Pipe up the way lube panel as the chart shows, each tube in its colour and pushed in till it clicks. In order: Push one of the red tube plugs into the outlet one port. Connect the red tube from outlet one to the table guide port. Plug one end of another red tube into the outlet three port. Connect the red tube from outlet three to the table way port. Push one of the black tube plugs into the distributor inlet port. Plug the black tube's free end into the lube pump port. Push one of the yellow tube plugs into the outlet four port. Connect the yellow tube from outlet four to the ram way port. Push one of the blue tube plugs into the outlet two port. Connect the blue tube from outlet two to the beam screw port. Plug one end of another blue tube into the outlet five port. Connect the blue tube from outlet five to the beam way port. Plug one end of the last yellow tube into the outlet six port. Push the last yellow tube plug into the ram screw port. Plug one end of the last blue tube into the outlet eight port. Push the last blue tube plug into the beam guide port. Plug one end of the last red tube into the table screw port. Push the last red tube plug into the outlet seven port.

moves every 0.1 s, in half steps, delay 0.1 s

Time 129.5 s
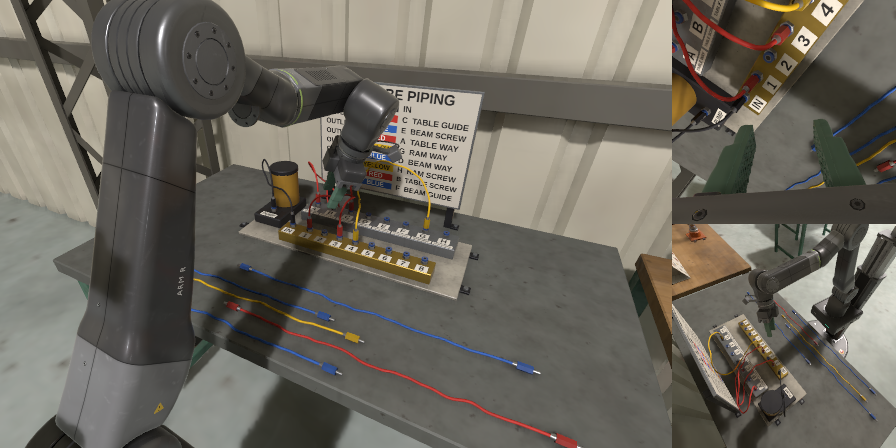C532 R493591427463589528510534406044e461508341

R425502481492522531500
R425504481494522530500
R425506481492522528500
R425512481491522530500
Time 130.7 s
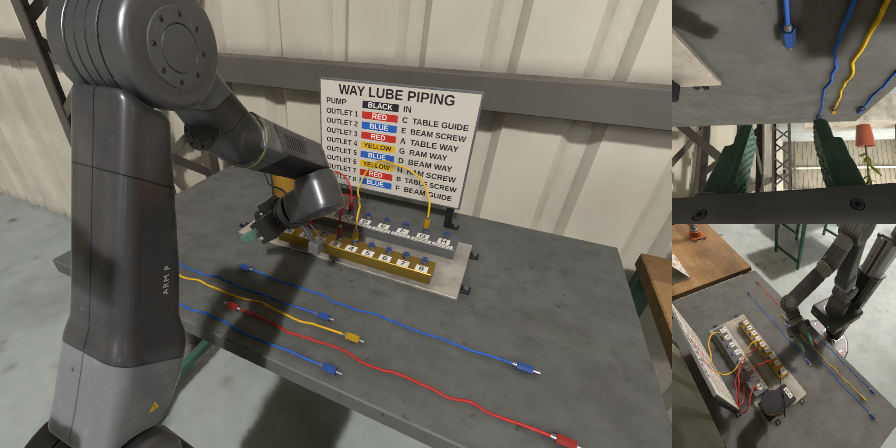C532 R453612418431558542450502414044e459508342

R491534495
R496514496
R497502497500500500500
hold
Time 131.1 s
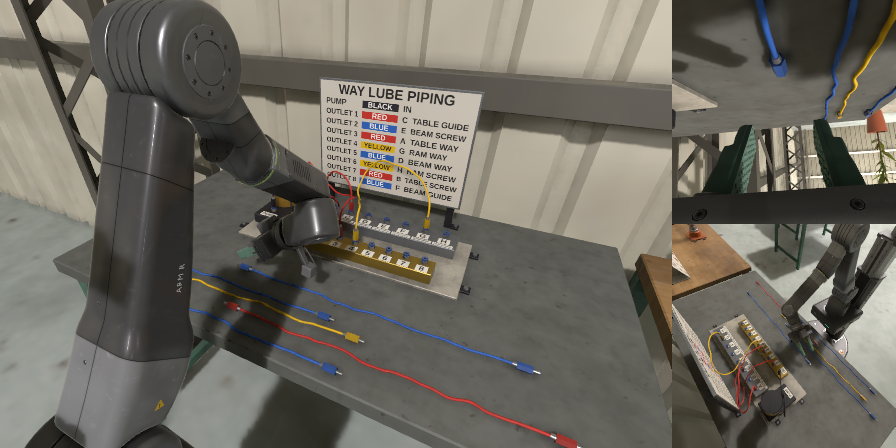C532 R451619418430556544447500415044e461510345

hold
R489520506500494500480
R478542515501490501500
R475556518501488501500
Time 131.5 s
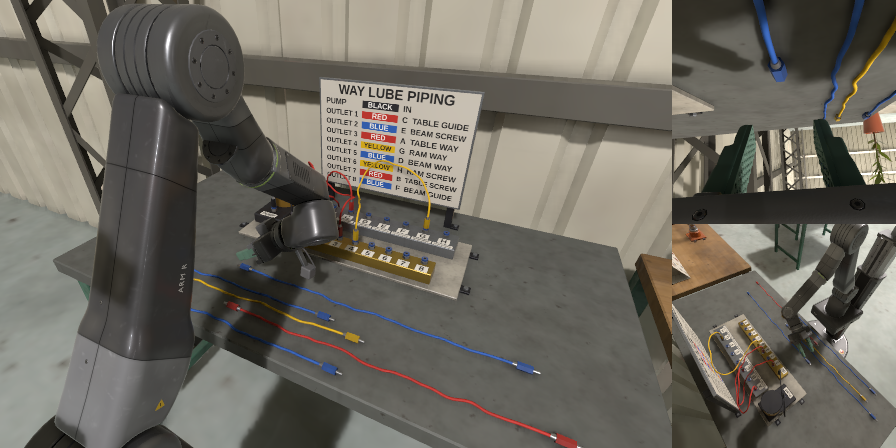C532 R449623419428556541450500413036e462513350

R478556512500490500500
R486546506
R494532500
R499516499
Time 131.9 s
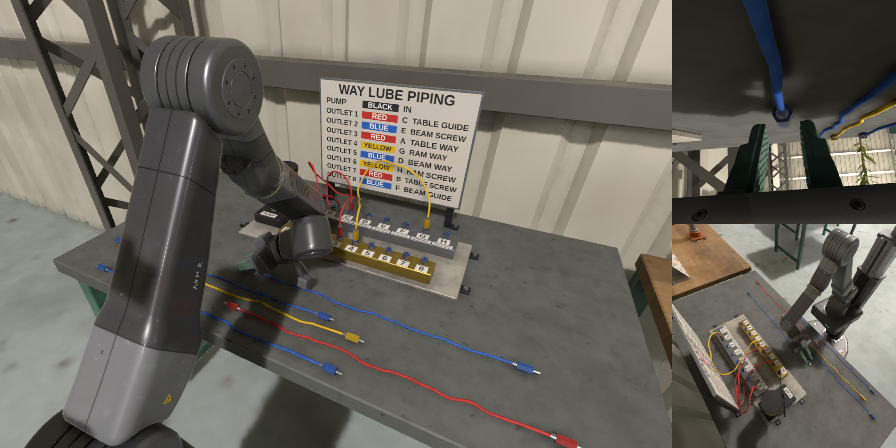C532 R446633421426556538454500411024e464519358

hold
hold
R500498497500500500476
hold
hold
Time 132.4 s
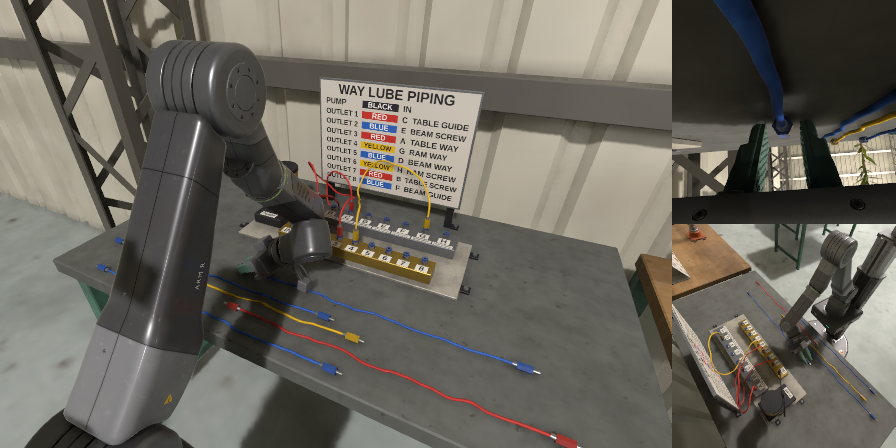C532 R446634421426556538454500411014e464519359

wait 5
R501500499
hold
hold
R503480500
R507462501
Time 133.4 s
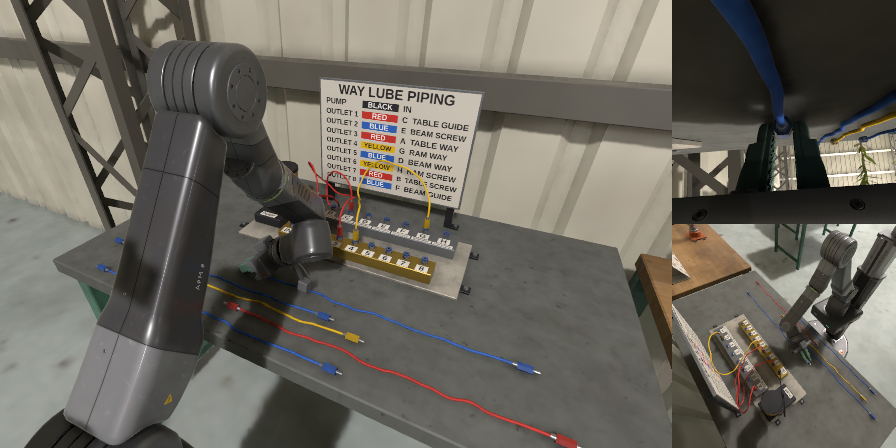C532 R446633422426556538454500411013e464519358

R510456501503496494500
R509460503504490490500
R509462503507484481500
R509464503508482474500
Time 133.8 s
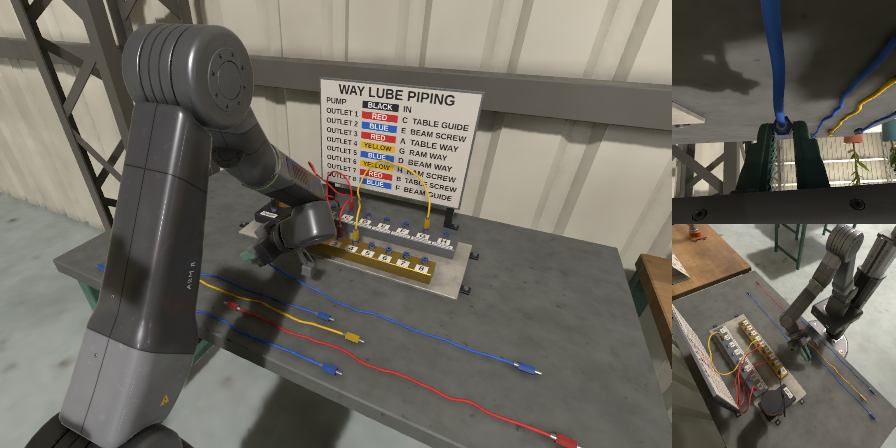C532 R448624422428561535460506408013e460514352

R511464503509480470500
R513464504511478471500
R516466504511478471500
R520468502509478470500
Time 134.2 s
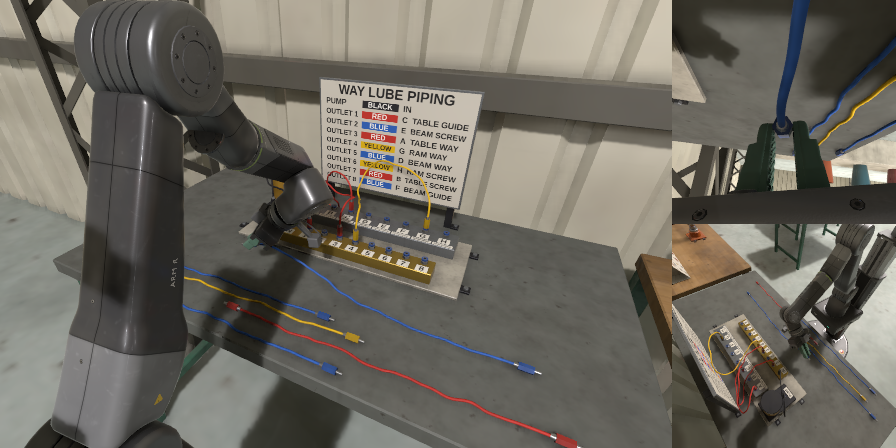C532 R451617423438573529478520404013e455509346

R521470501509478470500
R523474502509478470500
R527476504509478470500
R530478503511478471500
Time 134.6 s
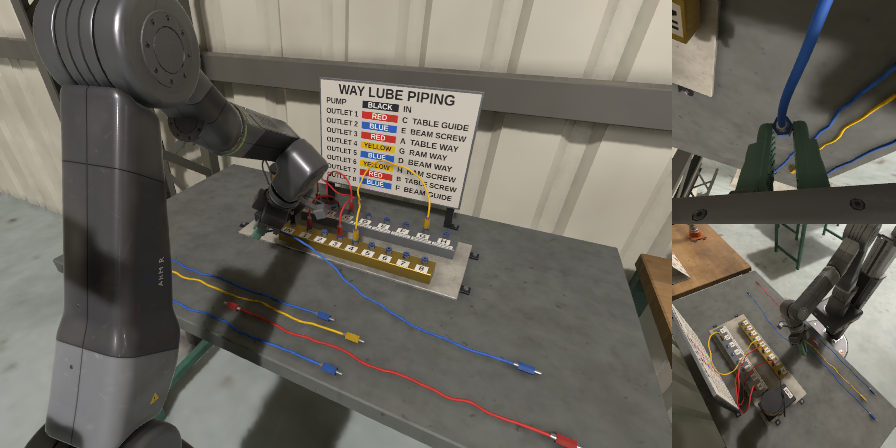C532 R457611424451584525500528404013e451506342

R531482502511478471500
R531486502509478470500
R533488503509478470500
R534490502509478470500
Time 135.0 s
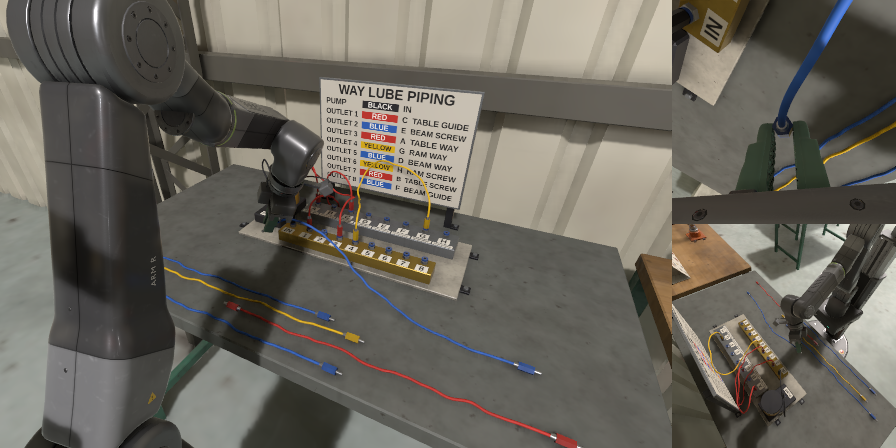C532 R464608425466591524523533408013e449505339

R534492502509478470500
R534496502511478471500
R534498505511478471500
R534498508509480470500
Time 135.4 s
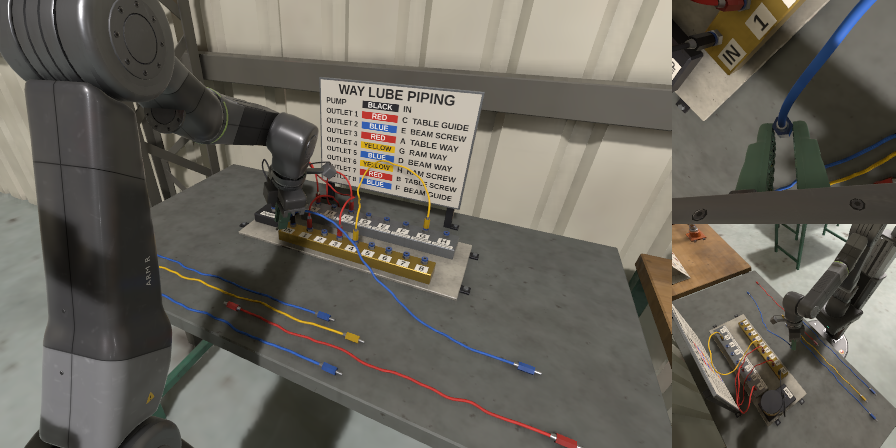C532 R471607426482595527545532417013e448504338

R533500509511480469500
R533502512512478470500
R531502513511478471500
R531506513509478470500
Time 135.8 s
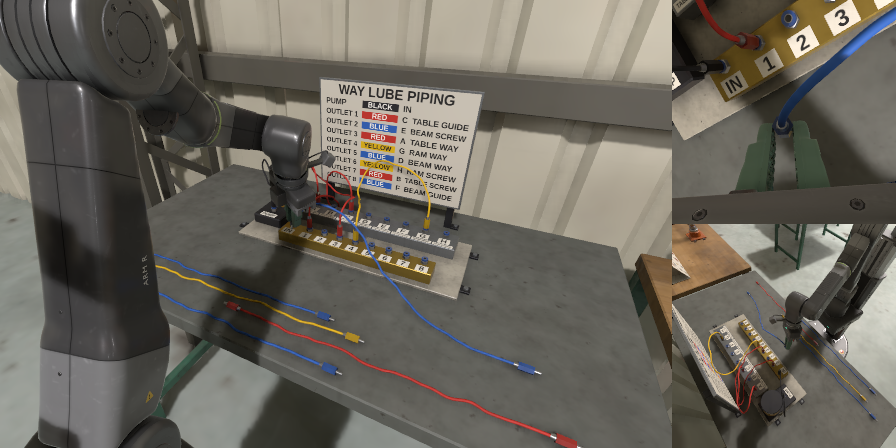C532 R478607429497595532562527427013e447504337

R529508516509478470500
R527508518511478471500
R524510518511478471500
R525512521511480469500
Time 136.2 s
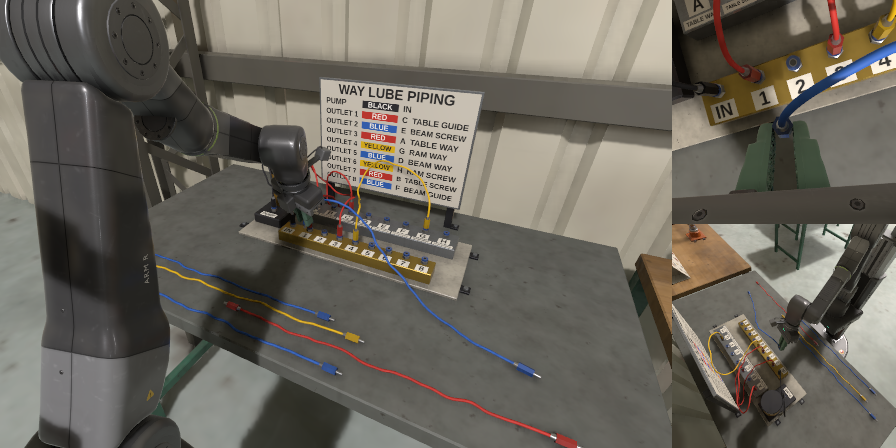C532 R485610433513591540580514442013e446505339

R525514521509480470500
R523514522511480474500
R522514523508486483500
R520516525504494490500
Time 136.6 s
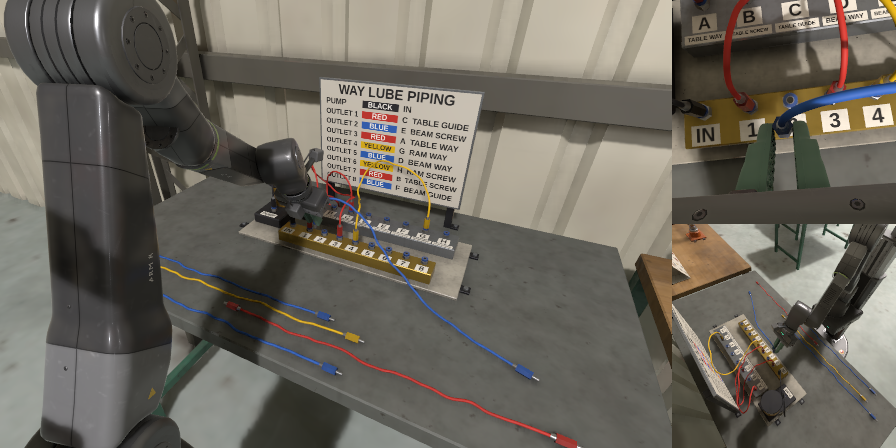C532 R490613439523585548589502454013e447507344

R522516526
R519516524
R512508514
hold
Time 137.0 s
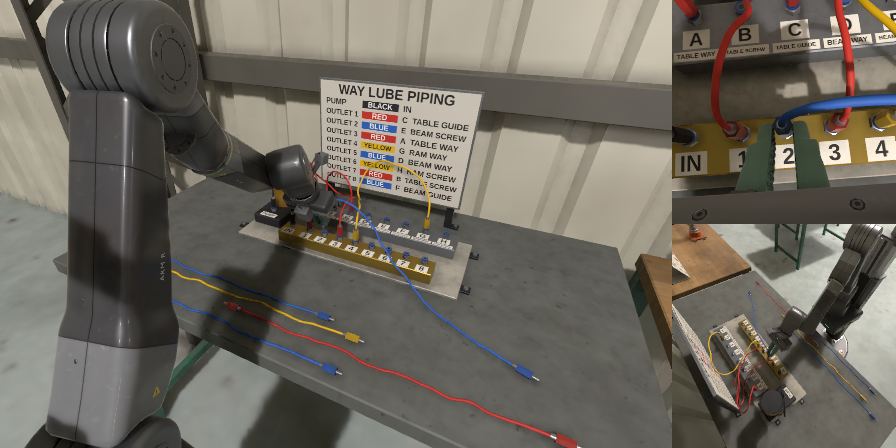C532 R494617444524584549589500455013e449510350

hold
hold
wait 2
R500502497
R500506497
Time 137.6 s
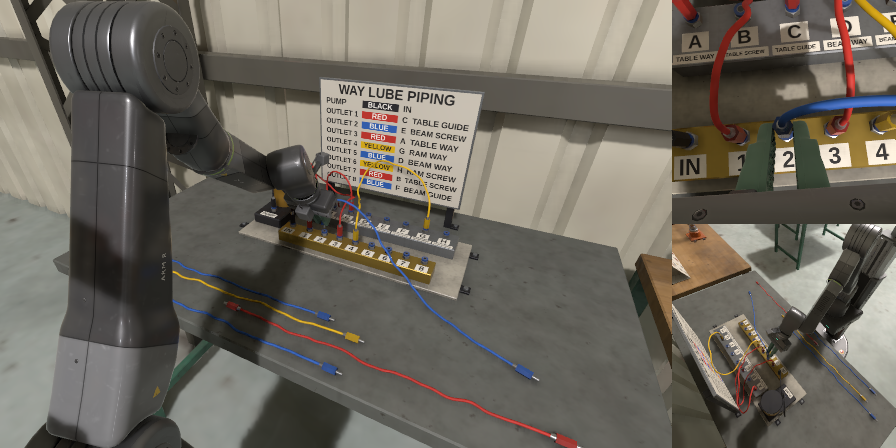C532 R494617444524584549589500455013e449510350

R501510499
R500510497
R500510497
R500510497
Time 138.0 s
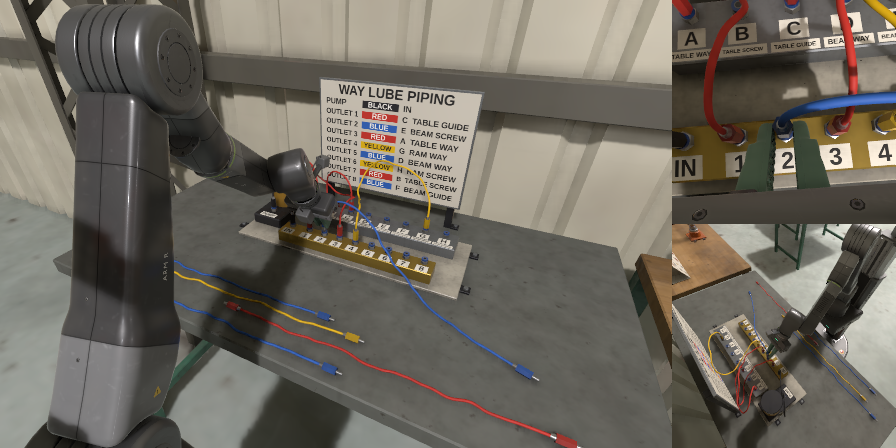C532 R494619444524584549589500454013e449511351

R500510497
R500512497
R500514497
R500514497
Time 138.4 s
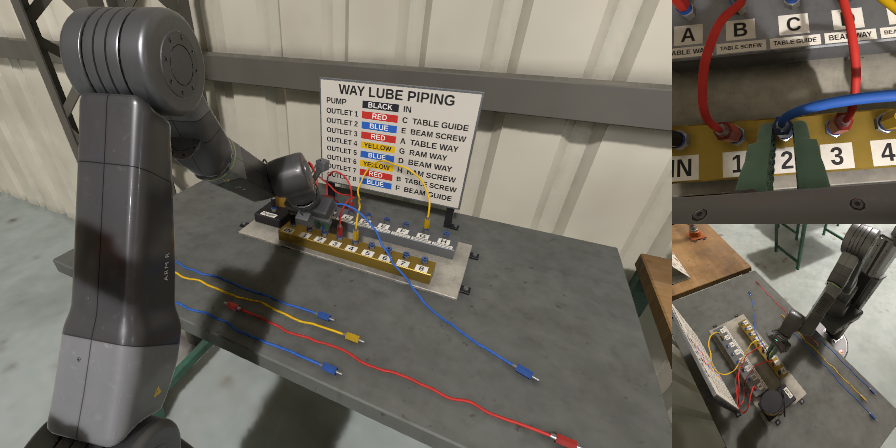C532 R494621444525583549589500455013e450512352

R500518497
R500522497
R500526497
R500524497
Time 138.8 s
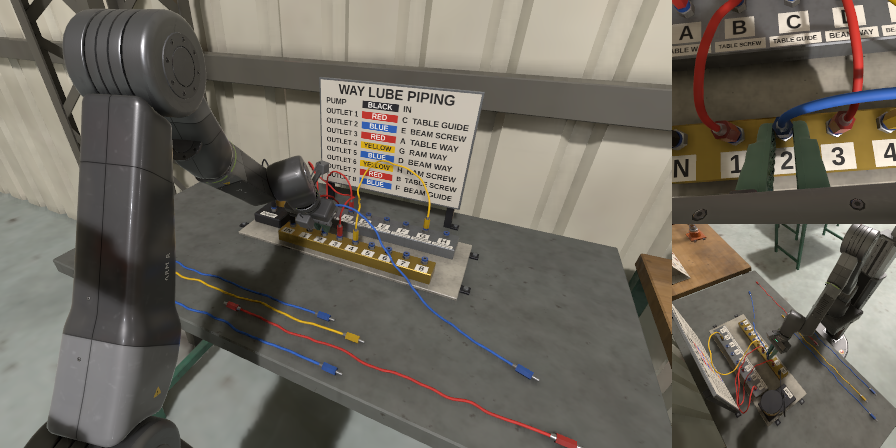C532 R494622444525583550589501455013e450512353

R500528497
R500500500499500501500
R500500500496500502500
hold
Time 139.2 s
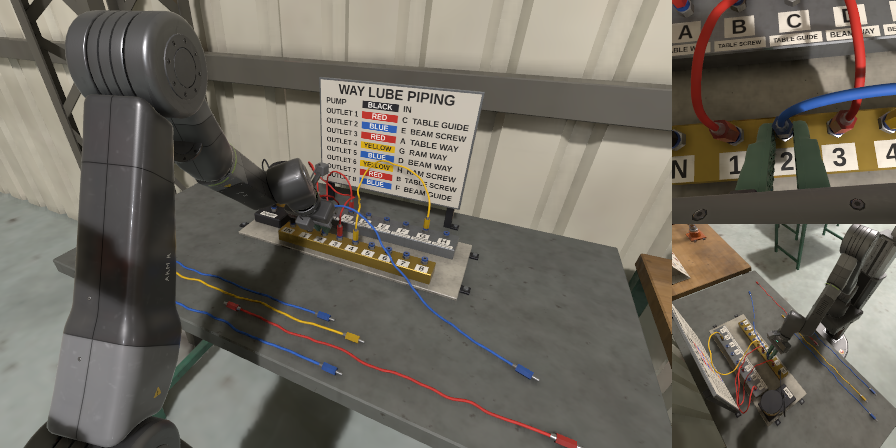C532 R494622444525583550589501455013e450512353

hold
hold
hold
R500496497499500501500
R500494497
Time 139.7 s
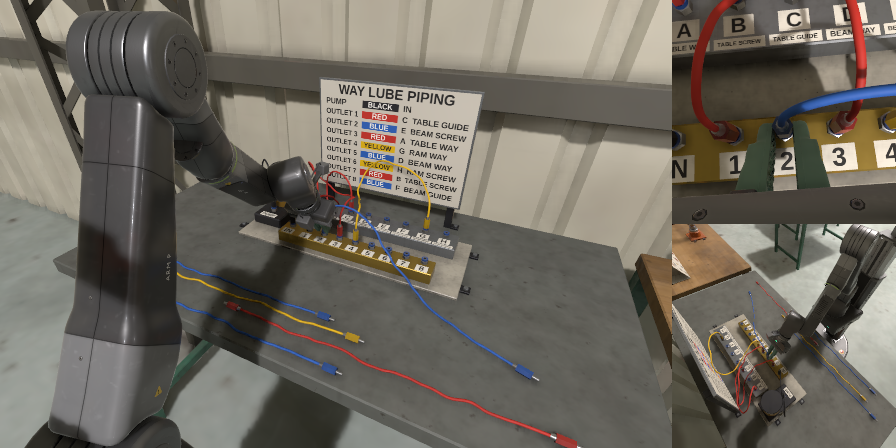C532 R494622444524584549589501455013e450512353

hold
hold
R500494497501500499511
hold
R500494497500500500500
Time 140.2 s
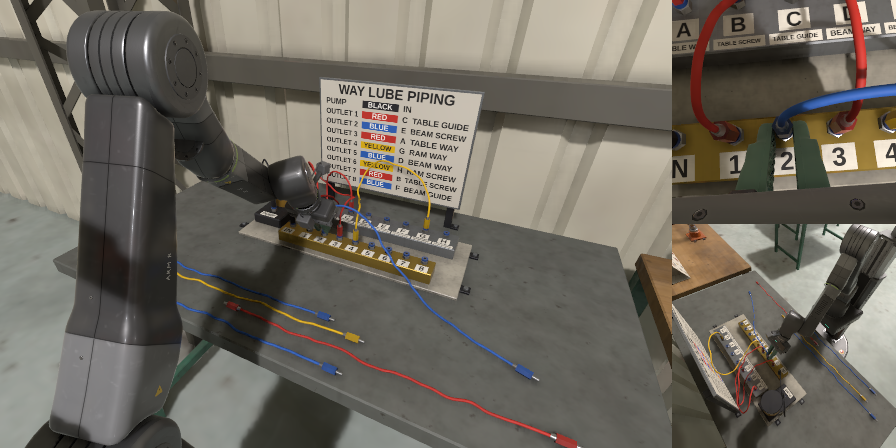C532 R494622444525584549589500455013e450512353

hold
R497486492
R491462480
R488434475
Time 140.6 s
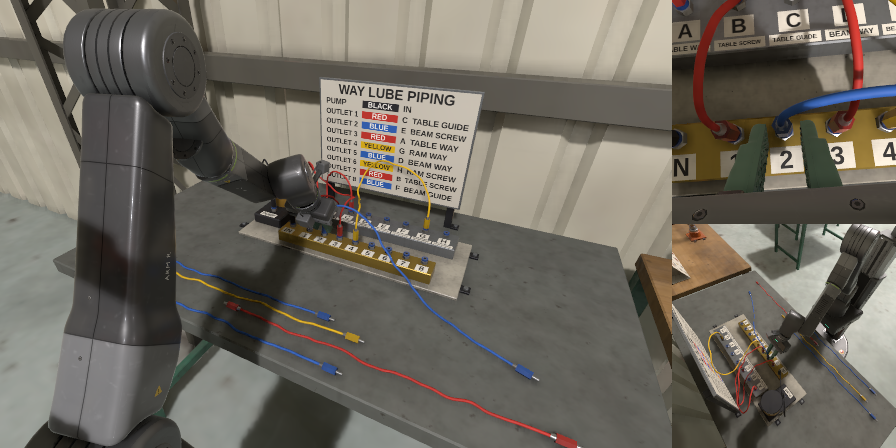C532 R494621443524584549589500455024e450511351

R488418478499498499500
R501420476491494497500
R522432465483490498500
R538450454476486496500
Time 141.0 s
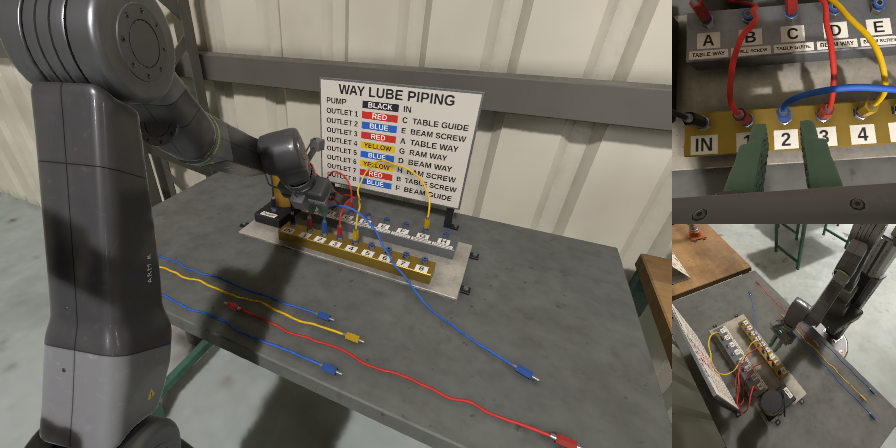C532 R492605438524585547590498457024e447505340

R550470445472484495500
R558488442469482495500
R562498440469482495500
R562502440469482495500
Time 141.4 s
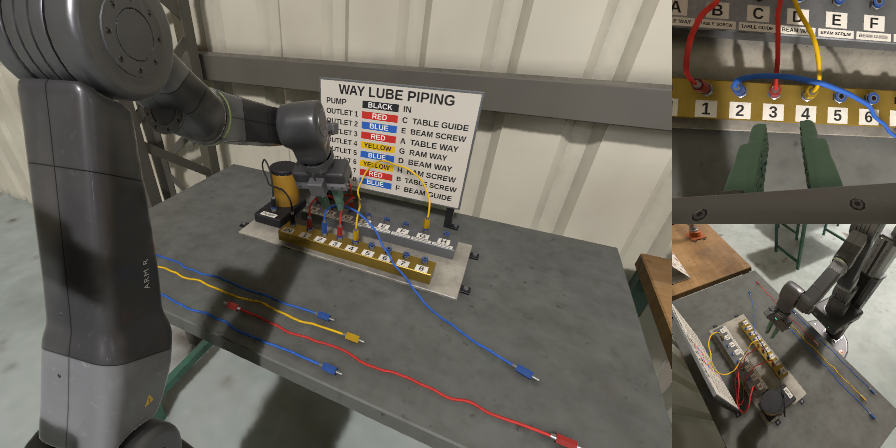C532 R504598426522593530595487471024e451504335

R561504439467482494500
R561506439467482494520
R559506441467482494500
R559506441470482494500
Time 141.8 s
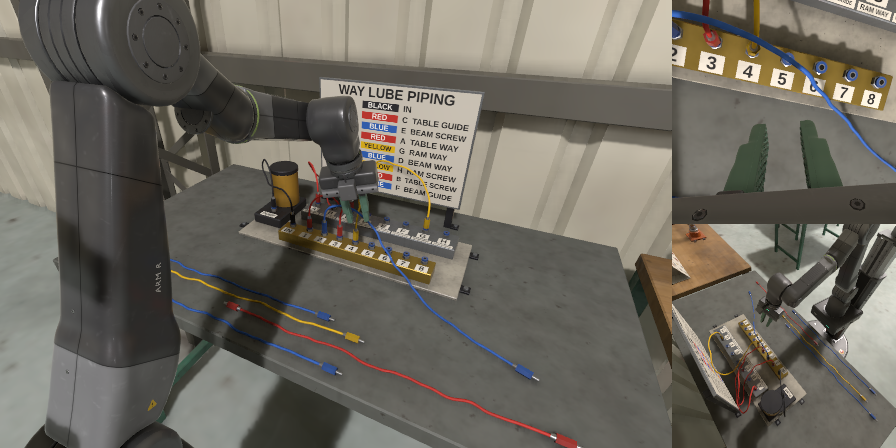C532 R517599413523597510597478489024e456505338

R561504439470482494500
R561504439467482494500
R559506441467482494500
R559506441470480494500
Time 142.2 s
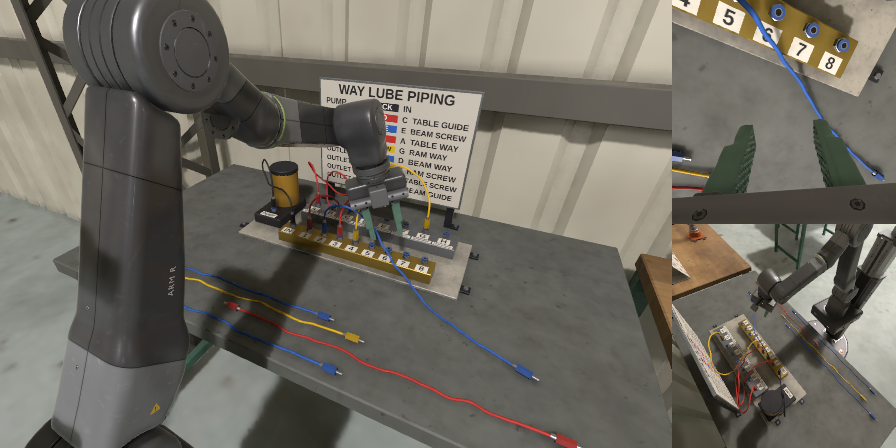C532 R529600401526596494596474506044e460507339

R559504441470480494500
R559504441469482492500
R559506441467482494500
R557506441467482494500
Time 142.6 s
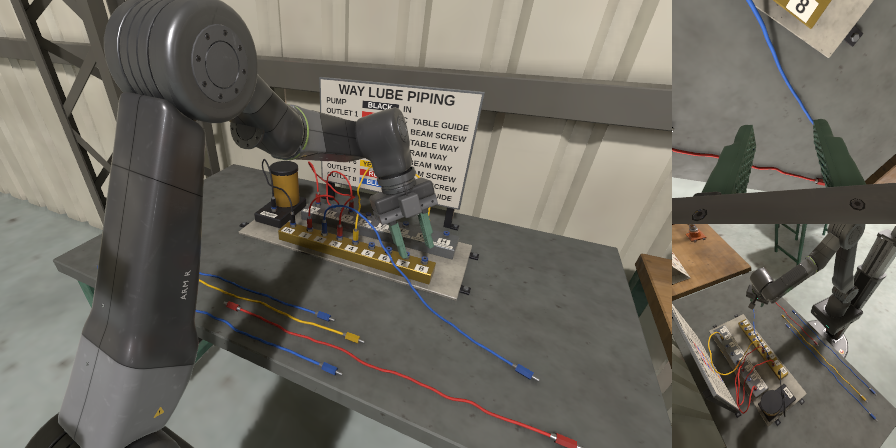C532 R544601387533591474592475529044e468511342

R557506441470482494500
R558506439470482494500
R559504441469482492500
R559506441469480492500
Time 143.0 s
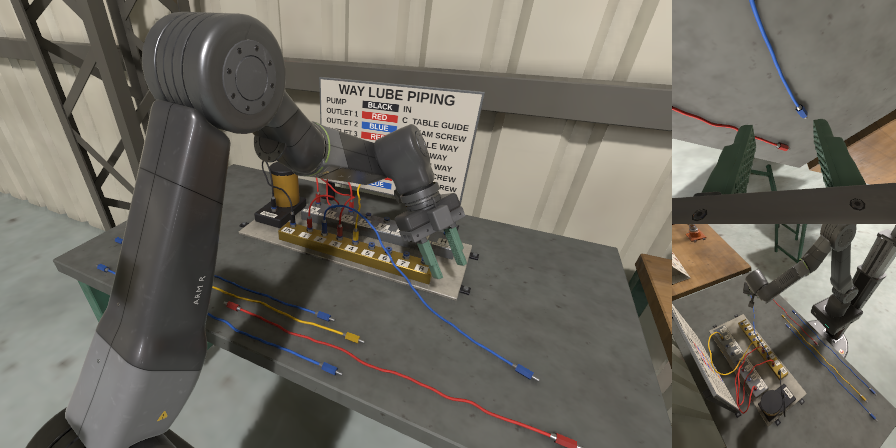C532 R557603374541581459586480547044e474513343

R558510442470480494500
R557516441469482495500
R555522442467482494500
R551530446470482494500
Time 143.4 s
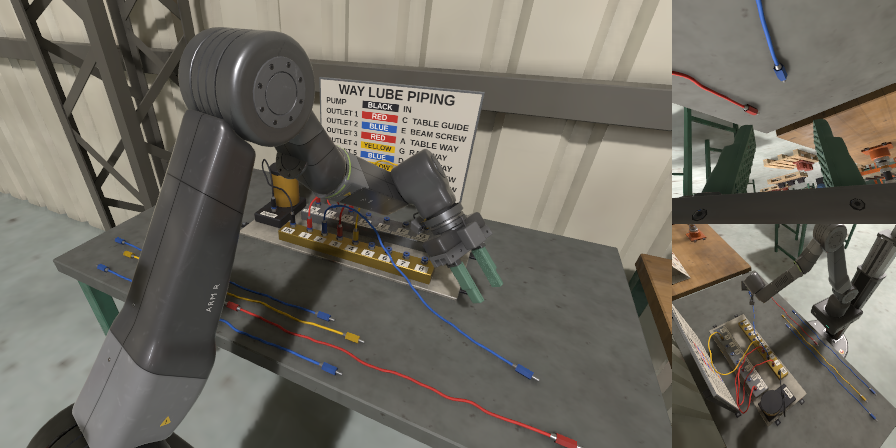C532 R568605363550570449579489560044e480516344

R544540454474482495500
R534546464480486495500
R522542477490492496500
R511528488496498499500
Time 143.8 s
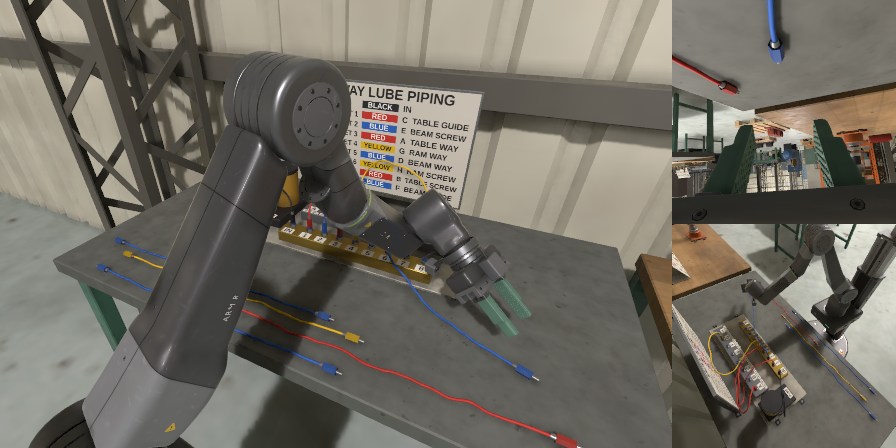C532 R579614353559557443570499571044e489522345

R503510494499500499500
hold
R496498499
hold
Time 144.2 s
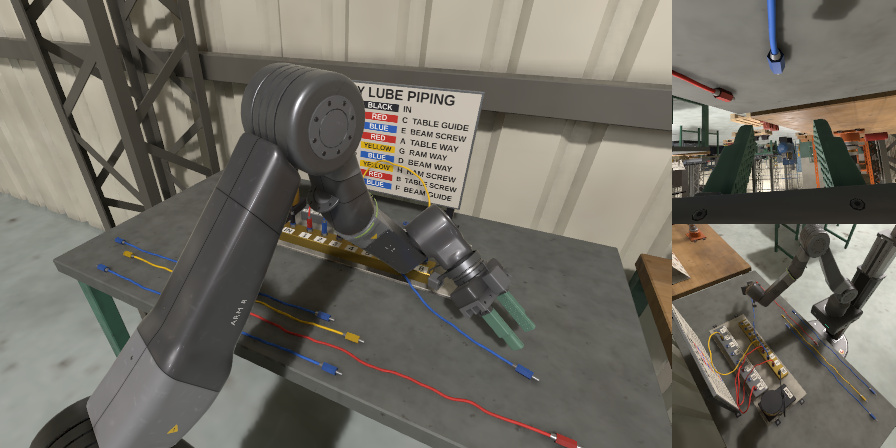C532 R580618351560556442570500572044e491524346

R503510494500500500480
R511532486
R514550480
R514558480
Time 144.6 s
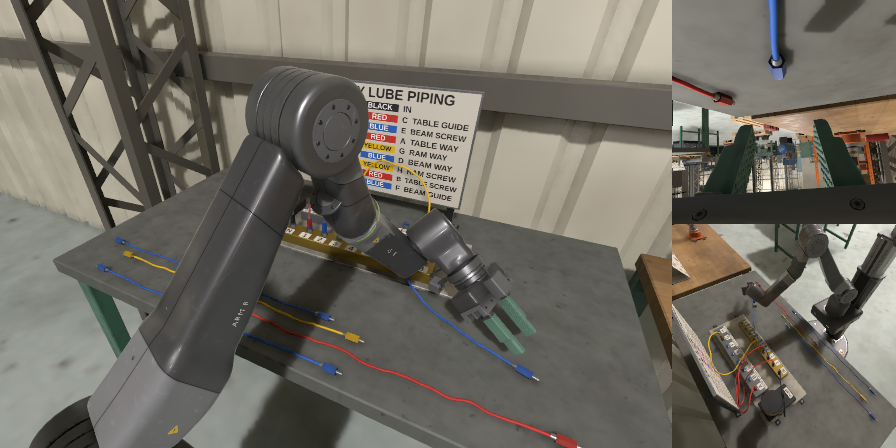C532 R581621350560556442570500572044e493525346

R510554484
R503542494
R499526499
hold
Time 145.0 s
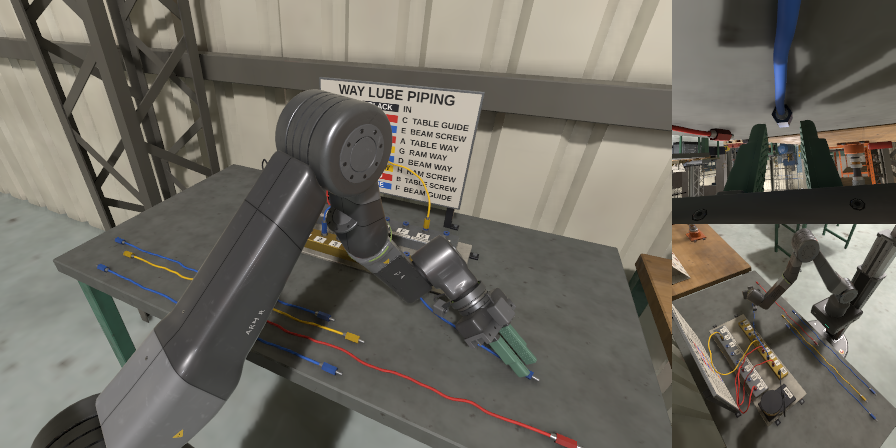C532 R584633347560556442570500572024e500532348

hold
hold
R499498499500500500476
hold
hold
